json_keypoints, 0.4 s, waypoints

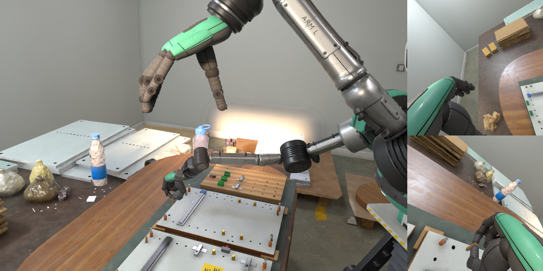R 651 -383 273, 4 -3 -100, 81 -58 5, 0, tips 18 36 106, 19 54 108, 7 44 65, -10 42 57, -21 42 52. L 598 142 768, 0 0 -100, -100 0 0, 96, tips 15 12 123, 21 -106 124, 4 -106 125, -13 -107 122, -28 -104 102. Base. Camera 591 630 884, -5 -94 -33, -100 4 2
{"right": {"points": [646.8, -379.0, 393.0, 643.0, -377.2, 272.6, 659.3, -388.8, 273.6], "thumb": [17.7, 35.7, 106.0], "index": [19.1, 53.9, 108.3], "middle": [6.7, 44.4, 64.8], "ring": [-9.7, 41.8, 57.3], "little": [-21.4, 41.7, 52.0]}, "left": {"points": [598.1, 142.2, 887.5, 539.7, 142.2, 767.7, 655.7, 142.4, 767.4], "thumb": [15.1, 12.0, 123.1], "index": [21.1, -105.7, 124.2], "middle": [4.0, -106.2, 125.3], "ring": [-12.5, -106.9, 121.5], "little": [-28.1, -104.4, 102.2]}, "base": [0.0, 0.0, 0.000]}

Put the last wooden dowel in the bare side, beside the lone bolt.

{"right": {"points": [659.5, -371.2, 354.6, 658.0, -370.5, 234.2, 674.7, -381.4, 235.5], "thumb": [18.4, 39.4, 104.7], "index": [19.7, 50.3, 106.4], "middle": [6.7, 43.9, 65.1], "ring": [-9.8, 41.6, 57.4], "little": [-21.2, 41.3, 52.6]}, "left": {"points": [598.1, 142.4, 887.5, 539.6, 142.3, 767.8, 655.6, 142.5, 767.3]}}
